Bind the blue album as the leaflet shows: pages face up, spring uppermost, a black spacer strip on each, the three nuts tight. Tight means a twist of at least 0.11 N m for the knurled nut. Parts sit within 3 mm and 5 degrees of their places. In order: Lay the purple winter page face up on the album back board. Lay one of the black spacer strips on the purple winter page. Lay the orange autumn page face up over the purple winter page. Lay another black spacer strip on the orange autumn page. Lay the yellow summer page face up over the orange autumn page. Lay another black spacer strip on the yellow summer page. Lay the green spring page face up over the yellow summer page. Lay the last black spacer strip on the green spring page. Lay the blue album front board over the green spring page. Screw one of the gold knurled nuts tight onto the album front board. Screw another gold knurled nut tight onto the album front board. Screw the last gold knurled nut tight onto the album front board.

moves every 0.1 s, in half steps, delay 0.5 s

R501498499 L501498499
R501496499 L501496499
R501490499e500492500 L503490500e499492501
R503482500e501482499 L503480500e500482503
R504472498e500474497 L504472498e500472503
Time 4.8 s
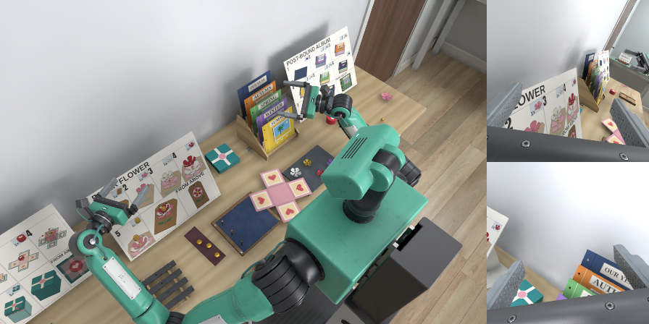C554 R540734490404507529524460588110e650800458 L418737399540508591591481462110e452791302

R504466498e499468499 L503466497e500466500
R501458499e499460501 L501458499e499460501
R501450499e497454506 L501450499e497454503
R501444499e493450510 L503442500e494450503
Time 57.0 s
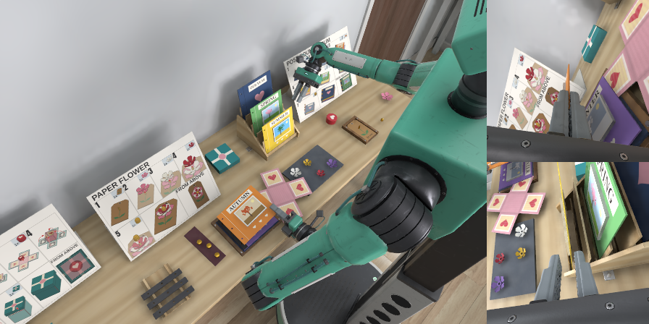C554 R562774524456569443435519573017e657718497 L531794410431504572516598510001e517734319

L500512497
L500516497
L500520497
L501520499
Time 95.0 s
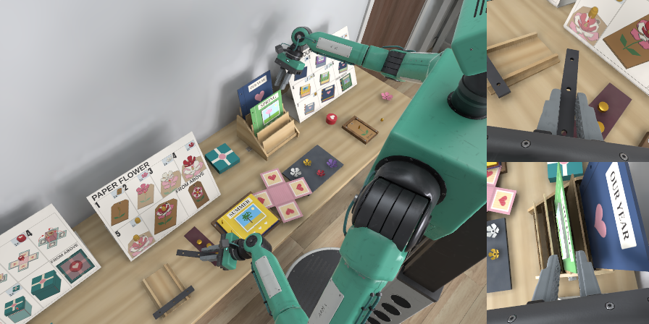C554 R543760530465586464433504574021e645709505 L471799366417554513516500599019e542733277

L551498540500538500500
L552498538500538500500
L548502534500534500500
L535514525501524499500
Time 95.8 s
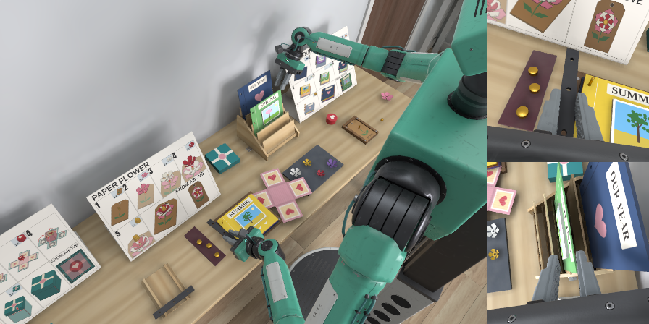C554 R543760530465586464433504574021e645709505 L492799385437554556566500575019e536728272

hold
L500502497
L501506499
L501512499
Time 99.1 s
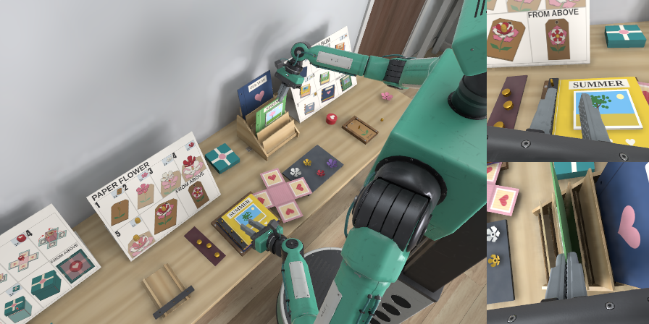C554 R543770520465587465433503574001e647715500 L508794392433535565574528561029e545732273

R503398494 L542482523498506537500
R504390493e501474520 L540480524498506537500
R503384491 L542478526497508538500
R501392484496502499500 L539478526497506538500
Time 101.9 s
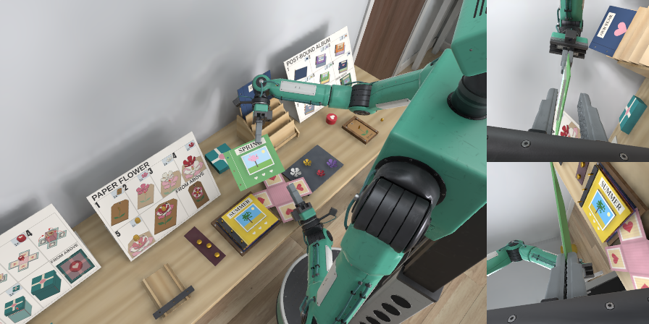C554 R518758453491543410498590543001e613726480 L546775420454461580499590543026e555746300

Le440492526
Le432490534
Le430488539
Le433488544
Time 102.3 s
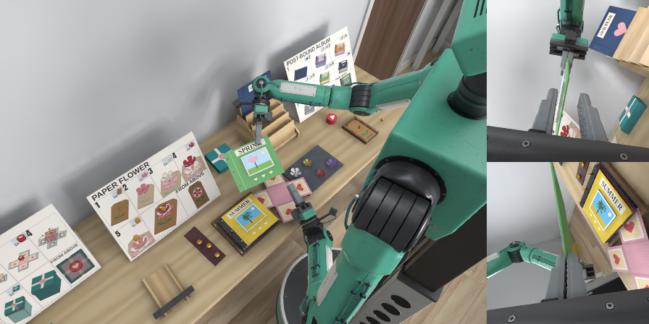C554 R518759453491543410499590543001e613727479 L547775420454461580499590543026e555746300

L503498500e438486548
L503498500501502501500e439484553
Le444482557
L501498499500500500500e447480562
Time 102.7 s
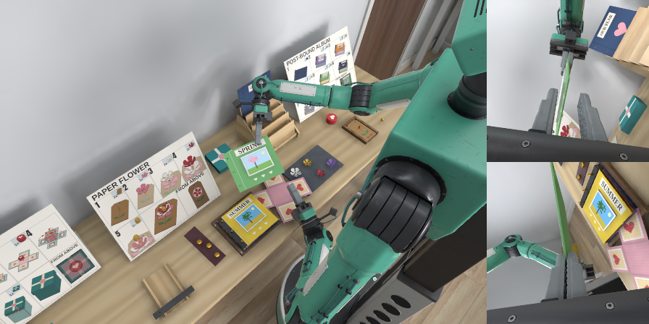C554 R518759453491543410499590543001e613726479 L546775420454461580499590543026e544744304

Le452478565
L503498500e458476570
Le464476570
Le468474574
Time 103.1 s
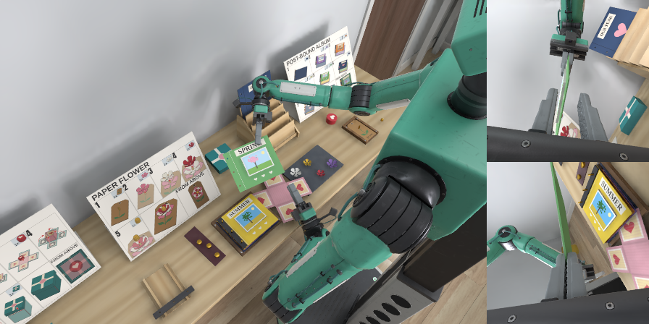C554 R518759453491543410499590543001e613727479 L547775420455461580498590543026e531741313

Le475476570
hold
hold
hold
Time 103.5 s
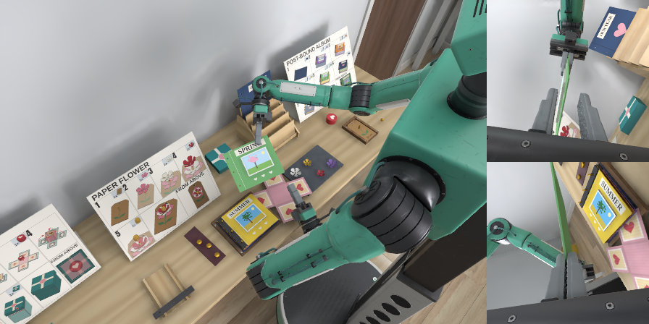C554 R518759453491543410499590543001e613727479 L547775420455461580498590543026e521737326

L493492510
L484486526e494498492
L477478539e497502480
L476476543500502500500e495498487
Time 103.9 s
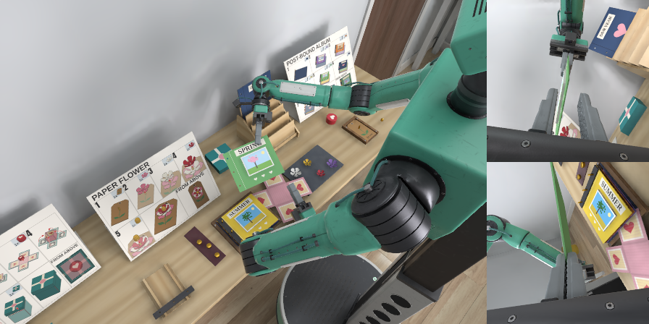C554 R518759453491543410499590543001e613727479 L546775421455461580498590543026e515732339

L474474545e490492507
L476478543e488488519
L481480537e489490520
L485482530e492492517
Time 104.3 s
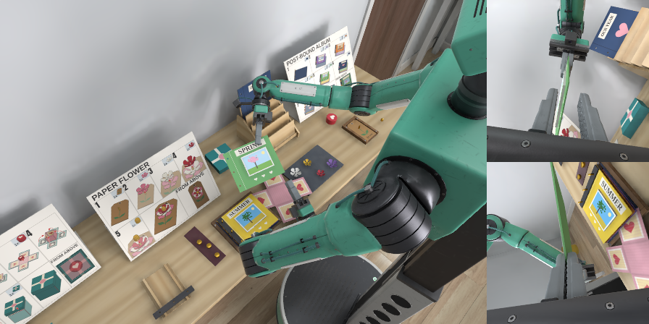C554 R518759453491543410499590543001e613727479 L545773423455461580498590543026e515732338

L493490516
L499496504
hold
L501498499501500501474
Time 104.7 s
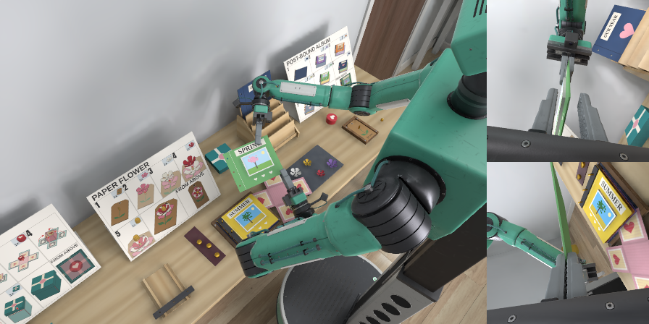C554 R518759453491543410499590543001e613726479 L539769432455461580499590543026e513731338

hold
hold
hold
hold
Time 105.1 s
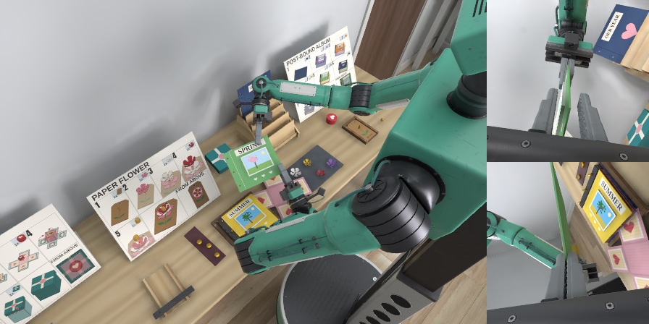C554 R518759453491543410499590543001e613727479 L537767437455461581499590543026e512730340

hold
hold
hold
R501498499500500500523
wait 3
R503492508
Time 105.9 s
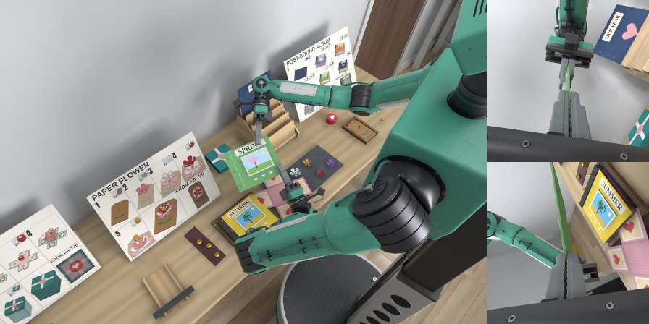C554 R518759453491543410499590543001e613727479 L537767437456460580498590543001e512730340

R505484527
R508474549
R512466569501498501500 L501498499
R518462583507496507500 L503500491499498499500
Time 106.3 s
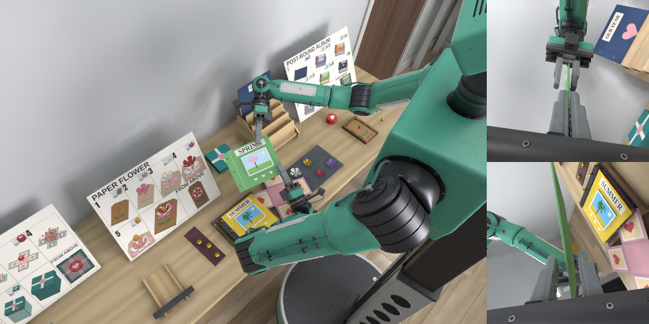C554 R518759453491543410499590543024e613726479 L537767437455460580499590544001e512730340

R526464588515494517500 L505506477496496496500
R533470587520492522500 L506512459491494495500
R538472588525492526500e529474539 L504518440486490492500e495502459
R538472588526490528500e532476536 L498522432481486488500e493502452
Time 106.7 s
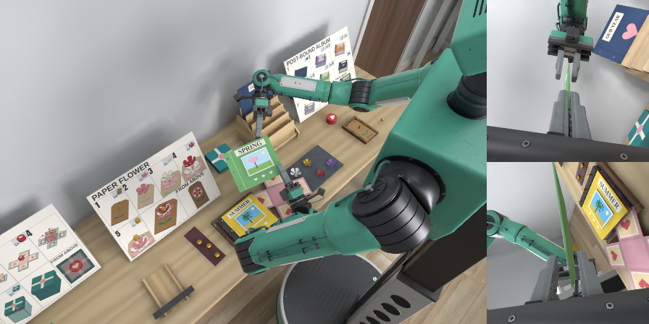C554 R519755460491543410499590543024e613725482 L537767437455460580499590544001e512730340

R538476588526490528500 L491524431478484485500e493500446
R536474590526490528500 L483524437476484485500e493496446
R536474590528490529500 L477524443476482485500e492494451
R536474587528490529500 L475532451477482486500e496498460
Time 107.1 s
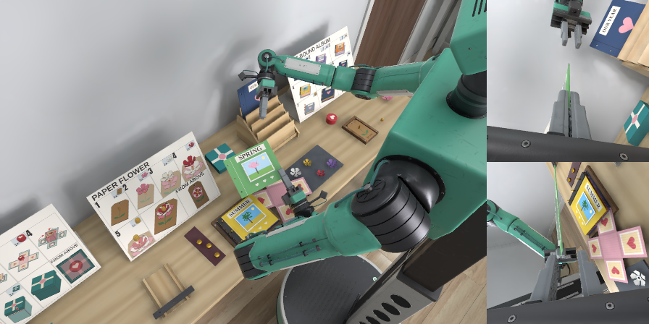C554 R524749479489552415486584553024e616718491 L538769431451466580500592539001e512731337

R538474588526490528500 L476550455478484488500e503502470
R536472590526490528500 L482564467483488489500e514508483
R535472588526492528500 L490572479490492493500e523516499
R534472590528492529500 L495568490
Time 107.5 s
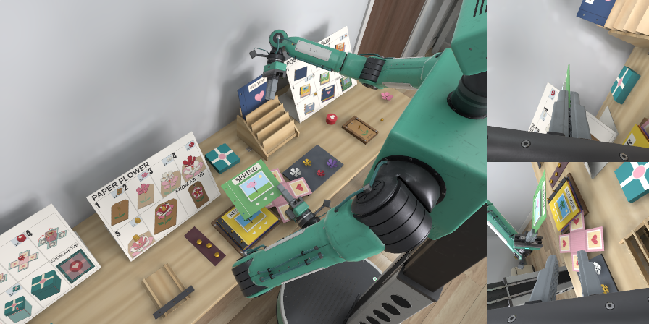C554 R531744499482564425466568565024e624713499 L535774417440485578507597524001e511730325

R536472590526490528500 L498552496
R531478590526490528500 L501532499
R524486591528490529500
R504514581523492525500
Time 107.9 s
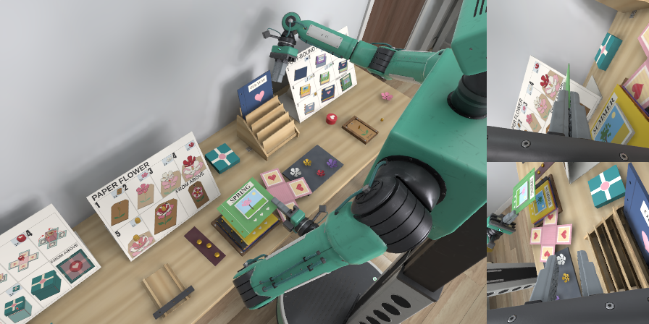C554 R538739515474571435451548572024e632707505 L531783410432500573513598512001e512731319

R479546563517494517500
R464562538510498510500
R465554517
R476534502 L500500497
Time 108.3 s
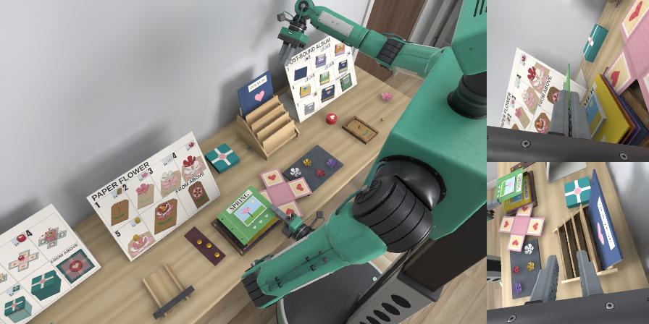C554 R545734538461576448437519575024e639702509 L531795409430502572514598511001e517734320

hold
R500500497503500500500 L503498497
hold
hold
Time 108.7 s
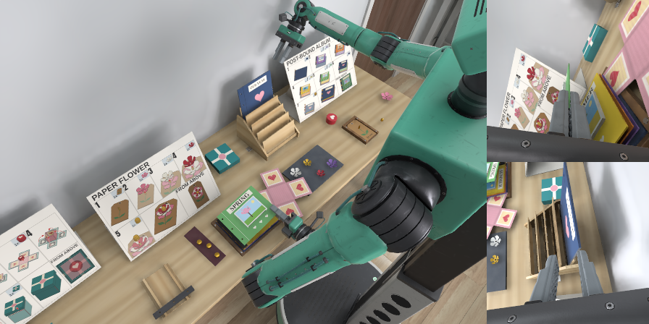C554 R540744550454576455433504574024e634700510 L531795409431503572514598510001e517735320

R498498496 L499502499
L497506497
L500512497
L503518497
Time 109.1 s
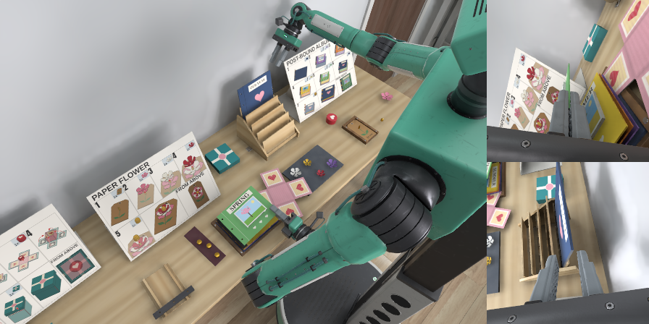C554 R539747550454577455433503574024e630700509 L531795409431502572514598511001e517735320

L503520497e507506513
L500520497
L500512497
hold
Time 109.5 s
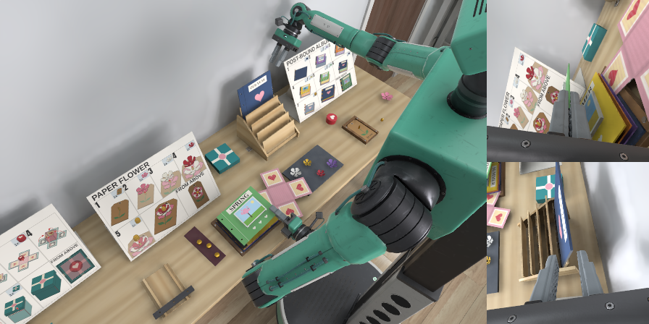C554 R538747550454577455433503574024e630700509 L530796409431502572514598510001e517735320

hold
L500498497500500500512
hold
hold
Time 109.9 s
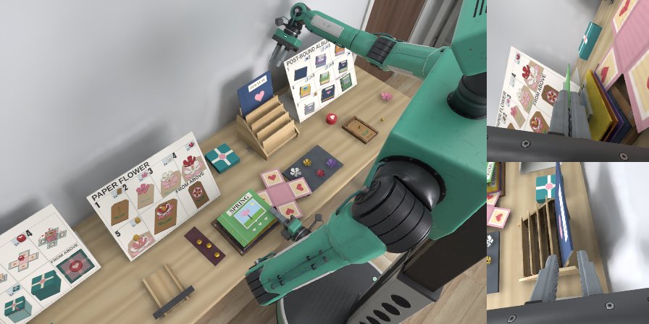C554 R538747550454577455433503574024e630700509 L531800409431502572514598510001e519736322

hold
L500500497500500500513
hold
L501498499500500500514
hold
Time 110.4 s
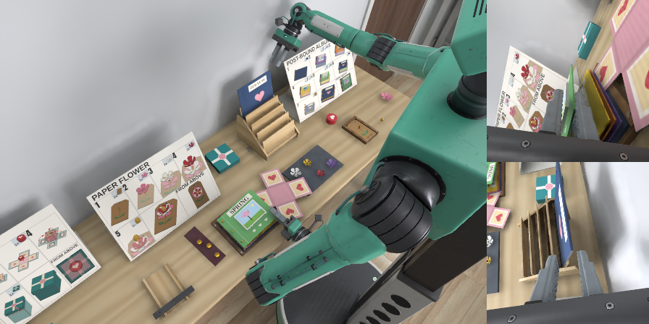C554 R538747550454577455433503574024e630700509 L531800409431502572514598510013e519736322

hold
hold
L501498499
L514500508
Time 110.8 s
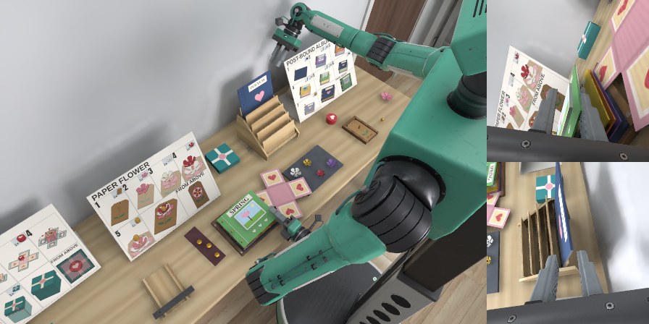C554 R538747550454577455433503574024e630700509 L531801409431502572514598510026e520736322

L527498515
L542496502
L548490482e518508498
L544484459504496498500e514506485
L527474446510490495500e509504476
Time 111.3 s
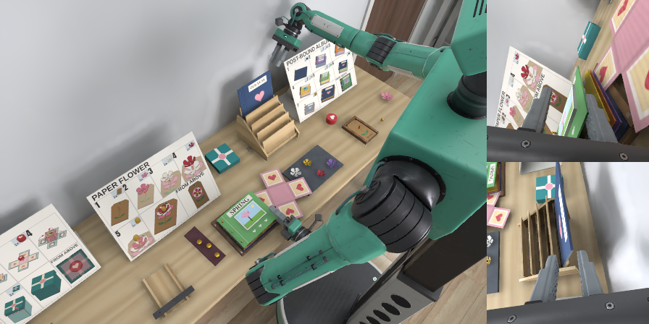C554 R538747550454577455433503574024e630700509 L531800409431503572514599510040e520736322

L493466446518482492500
L462460459522476491500e502498460
L449464482527474489500e510502466
L451472503527472489500e526512481
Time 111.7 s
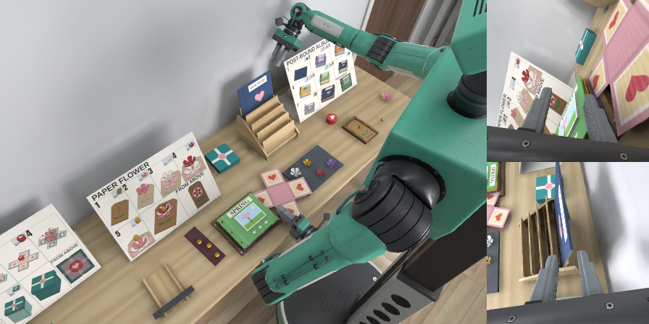C554 R538747550454577455433503574024e630700509 L539799409430502572514598510040e524738323

L460482531527472489500e543520507
L469490550527472489500e549524535
L470496555527472489500e555526544
L469498548525472488500e552522544
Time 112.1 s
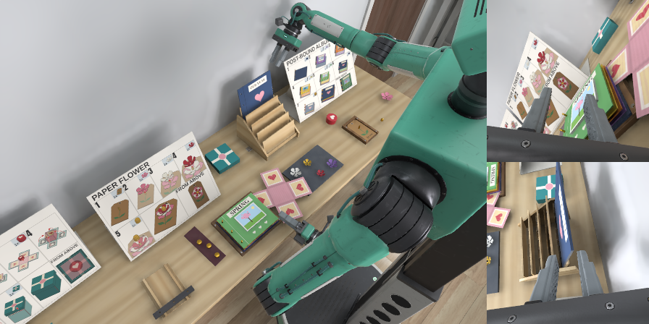C554 R538747550454577455433503574024e630700509 L537792400421498562517595525040e525739316

L464500526525474488500
L458498507527474489500e533510523
L450498480527474489500e530510498
L445498459525472488500e519506482
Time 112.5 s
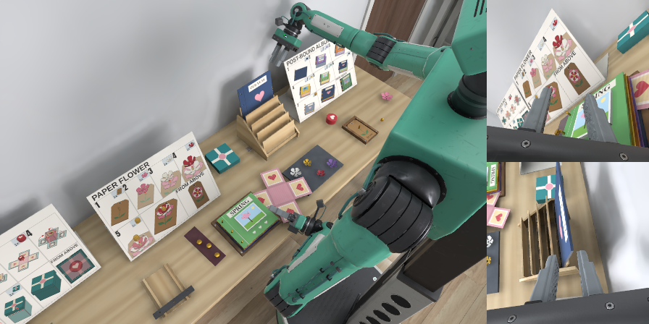C554 R538747550454577455433503574024e630700509 L528789407410494544517587546040e532742317

L442498442525472488500e517504467
L440498432527472489500e515502461
L439498425527472489500e503498459
L440496427527474489500e493494463
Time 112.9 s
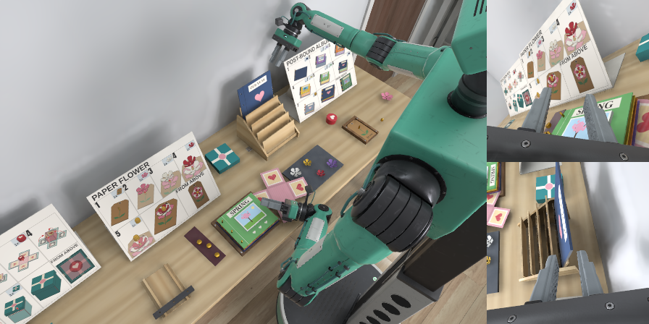C554 R538747550454577455433503574024e630700509 L520789412403495524512575565040e541746324

L439498425525472488500e491492463
L440500427525472488500e491492466
L440500427527472489500e489492468
L441500428527472489500e489492468
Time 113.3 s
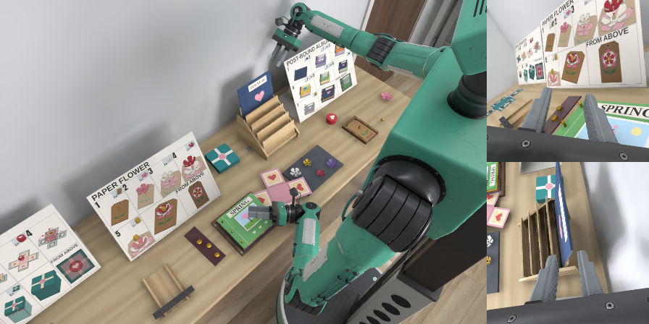C554 R538747550454577455433503574024e630700509 L508789400400500504503561579040e546747318

L441498428527472489500e489490468
L441498428527472489500e489490468
L443500429525474488500e491490469
L441502428525472488500e489488468
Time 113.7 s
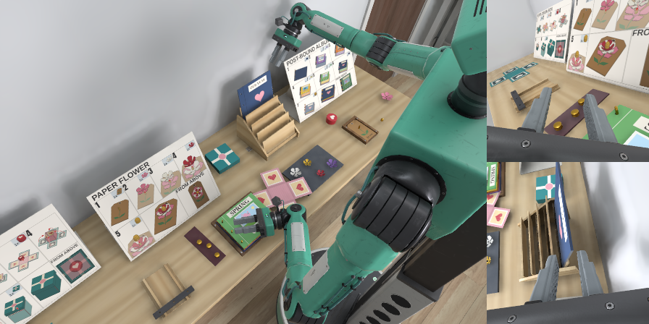C554 R538747550454577455433503574024e630700509 L496789385402509485491546589040e544745310

L443500429527472489500e489488471
L443500429527472489500e491488472
L444502431525474488500e491488472
L444500431527472489500e504494479
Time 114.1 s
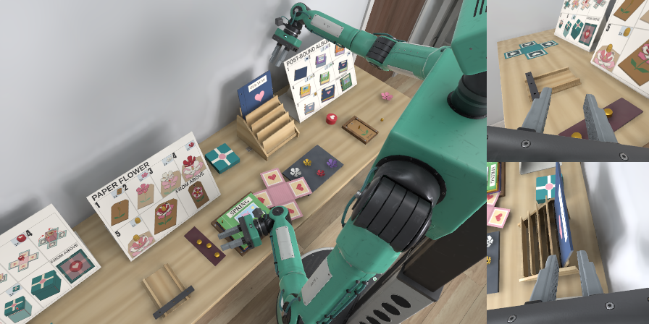C554 R538747550454577455433503574024e630700509 L483789370407521468475529592040e542743302

L443506429527472489500e515500487
L443516429525474488488e508500491
L446540441520480491500e500500503
L455560452513486495500e510512521
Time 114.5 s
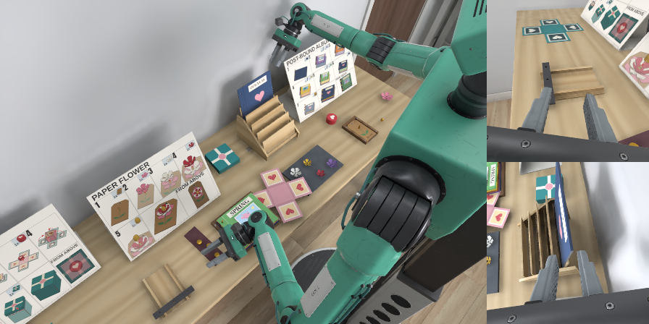C554 R538747550454577455433503574024e630700509 L473790357416533457461516590040e540741295

L469562468507492498500e514516529
L485550483
L494526494
hold
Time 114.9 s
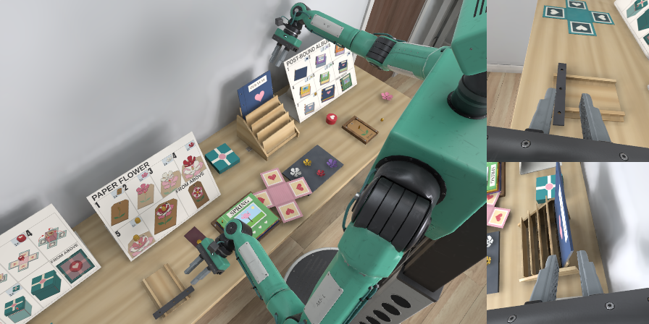C554 R538747550454577455433503574024e630700509 L460792341430550449443502582028e542740291

hold
hold
L493510493
L485522486
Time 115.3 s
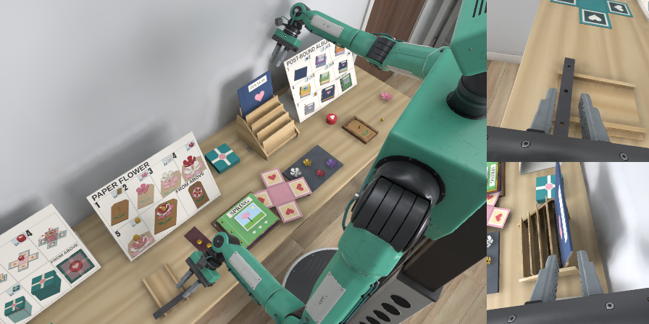C554 R538747550454577455433503574024e630700509 L454804335433553448438500579028e544742295

L483530483
L484530488501500499500
L490526490
L496522493
L500514497
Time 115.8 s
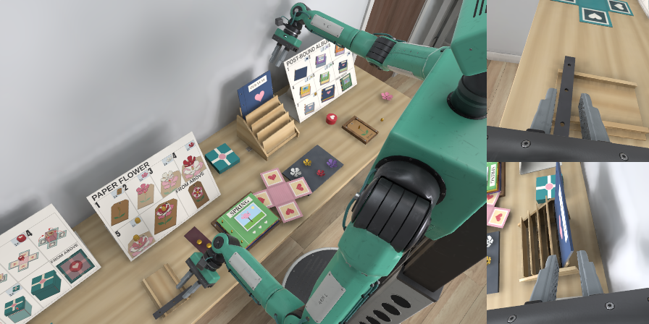C554 R538747550454577455433503574024e630700509 L453805335433553448439500579028e543742295

Le492498506
hold
hold
hold
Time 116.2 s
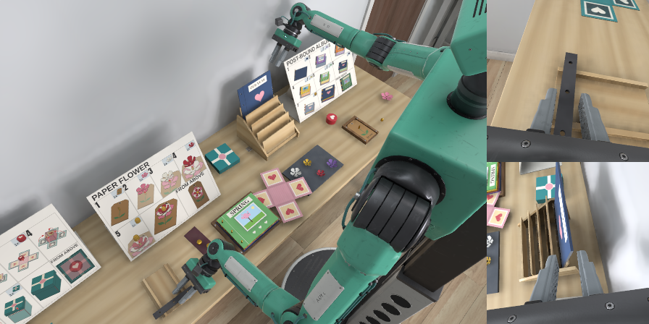C554 R538747550454577455433503574024e630700509 L450811332433553448439500579028e542742297

L501498499500500500472
hold
hold
hold
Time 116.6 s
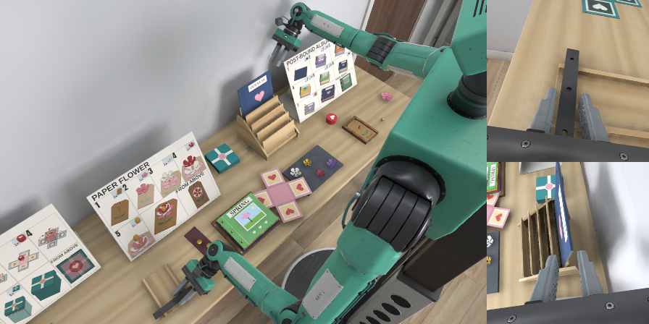C554 R538747550454577455433503574024e630700509 L450813332433553448439500579028e541742298

L501488499
L501468499
L504450501500504500500
L507438507500508500500e499490466
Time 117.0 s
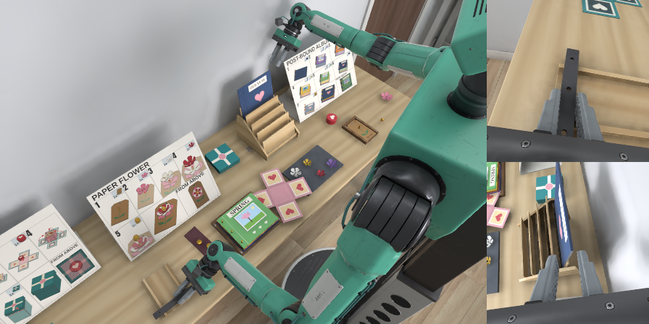C554 R538747550454577455433503574024e630700509 L450813332433553448439500579019e541742298

L518444519500518500500e502488460
L528462535500528500500e506488462
L538482544499536501500e512488464
L541492547499538501500e509488467
L541498550500540500500e505488469
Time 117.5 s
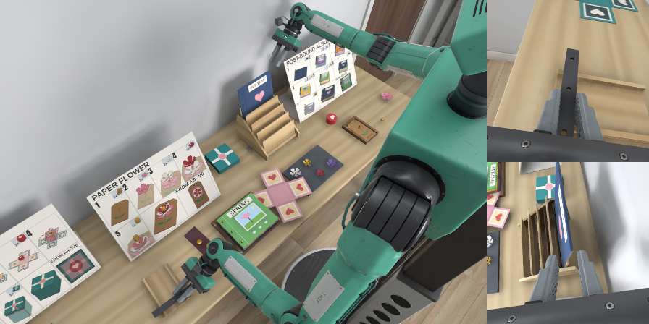C554 R538747550454577455433503574024e630700509 L450808333433554449439500580019e542741295

L540500548500540500500e501486470
L540500548501540501500e499486472
L542500548503540500500e498486473
L542498548501538499500e494486478
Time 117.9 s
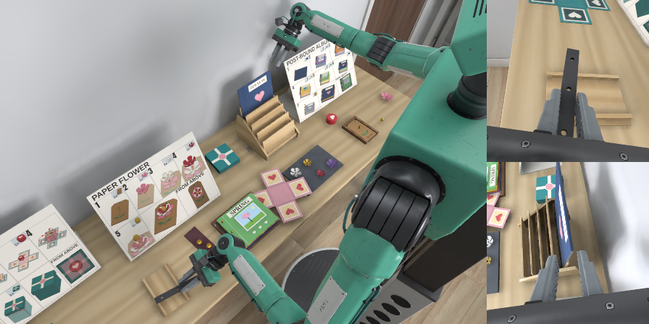C554 R538747550454577455433503574024e630700509 L455799339425554462455500589019e544739287

L544498550500538500500e491484480
L544500550500540500500
L545500548500540500500
L545498548500540500500
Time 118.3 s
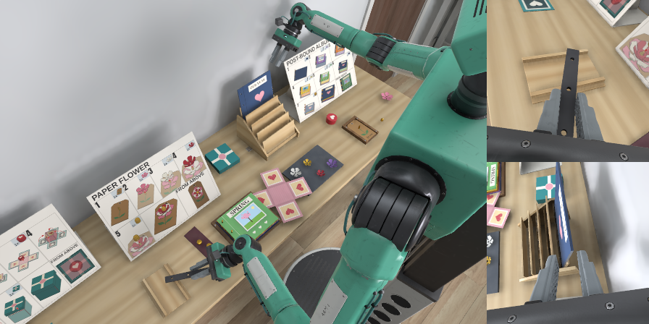C554 R538747550454577455433503574024e630700509 L463799350417553485482500598019e545736280

L547498550501540499500
L547498550500540500500e479486491
L547498547501540501500e476486494
L547498547500538500500e477488495
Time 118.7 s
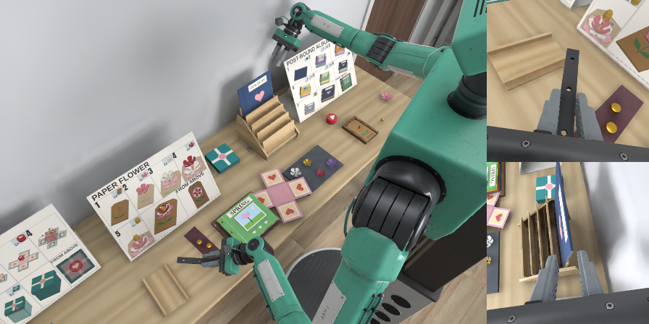C554 R538747550454577455433503574024e630700509 L471799360416554505506500600019e544733275

L548498548501540499500e477490498
L548498548501540499500e475490501
L548498545500538500500e475490504
L542504537500532500500e479496508
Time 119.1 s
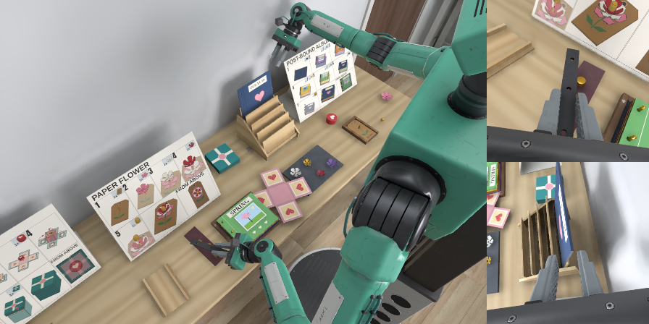C554 R538747550454577455433503574024e630700509 L481799372422554532538500593019e541730272

L529516525500522500500
L514518511500512500500
L506510503
hold
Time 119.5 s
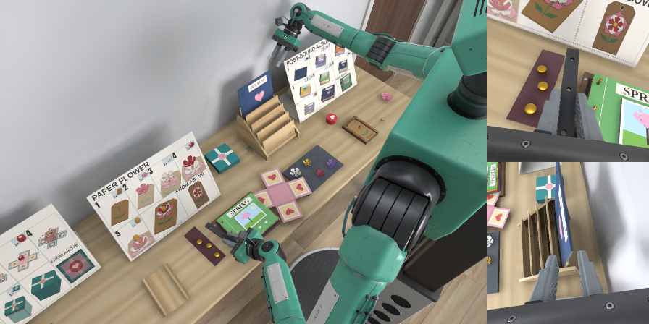C554 R538747550454577455433503574024e630700509 L491799382434554552562500578019e537727271

L501500499
hold
L501500499
L500504500
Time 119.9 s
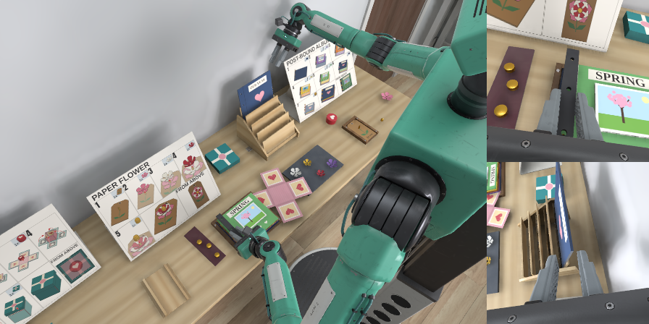C554 R538747550454577455433503574024e630700509 L496801388444554562574500567019e535727272

L500510500
L501514499
L501514496
L500514497
L500510497
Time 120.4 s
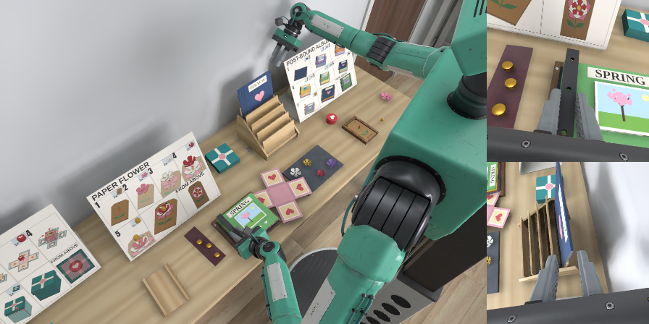C554 R538747550454577455433503574024e630700509 L497803388444554563575500566019e535728273

L501504499
hold
hold
hold
